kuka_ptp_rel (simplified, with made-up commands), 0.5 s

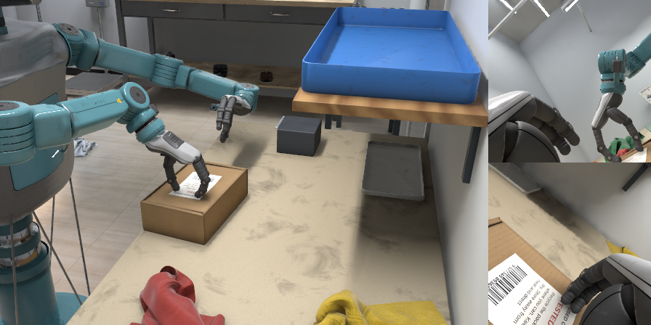R joints 102 25 -97 105 50 -78 93, 564 -52 87, 4 7 -100, 100 -8 4, 42, tips 15 18 124, 22 76 125, 5 75 125. L joints 71 44 -65 65 -14 67 88, 574 157 140, 3 -84 -54, -14 54 -83, 35, tips 15 -20 124, 21 -70 125, 4 -70 126. Torso joints 230. Base. Camera 974 -961 621, -27 86 -43, 96 29 -1

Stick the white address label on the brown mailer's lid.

R: GRIP(46.1)
R: SET_thumb({thumb_x -0.2, thumb_y 0.2, thumb_z 1.1})
R: SET_middle({middle_x -0.5, middle_y 0.9, middle_z -1.1})
L: PTP_REL {A1 0.72, A2 5.01, A3 0.12, A4 3.63, A5 -0.13, A6 -2.53, A7 3.72}
L: GRIP(31.6)
L: SET_thumb({thumb_x 0.2, thumb_y -1.3, thumb_z -0.1})
